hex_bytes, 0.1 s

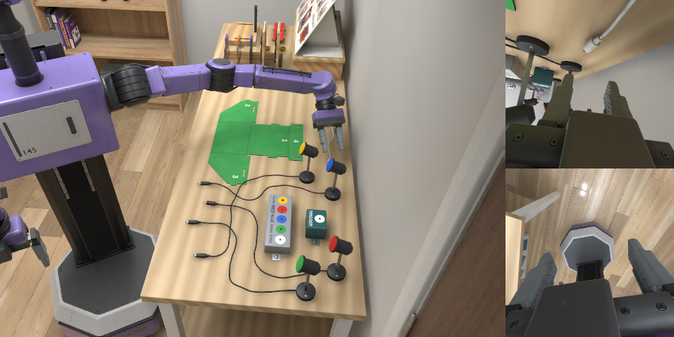R -477 765 494, 0 100 0, -91 0 -42, 94. L 258 944 1058, 14 64 -75, 98 0 18, 42. Base. Camera 1013, 0 70 71, 100 0 0

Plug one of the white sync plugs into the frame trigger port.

8008008008008008000007FF8008048008008008EB800800800
